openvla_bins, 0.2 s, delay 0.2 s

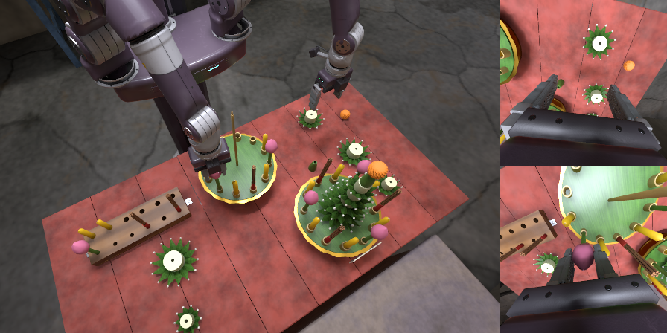R -100 16 731, 1 47 88, 94 -30 15, 38. L 250 -223 859, 0 46 89, 86 -45 23, 94. Base. Camera 1662, 0 -47 -89

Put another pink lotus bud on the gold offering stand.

128 131 133 128 128 128 98 128 128 128 128 128 128 255 128 128 128
